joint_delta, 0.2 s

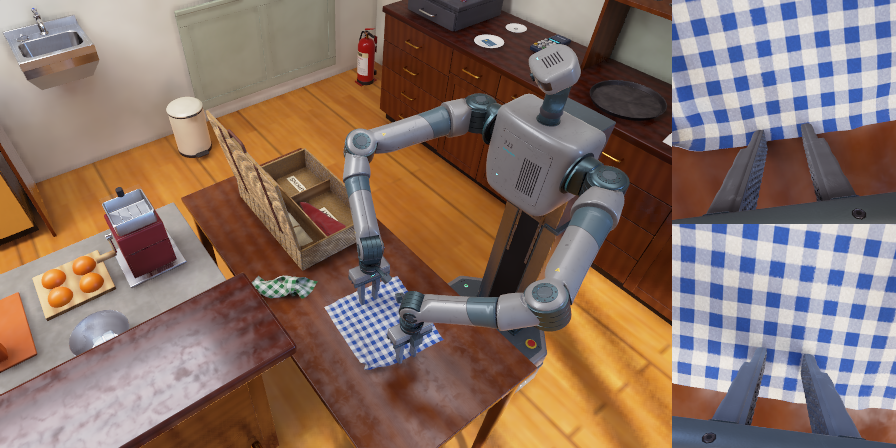R joints 87 20 -116 85 90 -63 164, 637 -100 14, -1 0 -100, 99 -15 -1, 39. L joints 83 24 -107 79 -93 69 -42, 676 143 16, 0 0 -100, -99 15 0, 39. Torso joints 788. Base. Camera 1289 669 1403, -39 -58 -71, -82 57 -1

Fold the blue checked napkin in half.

R496498499496498502498500 L496498499495498497498500 B500500500
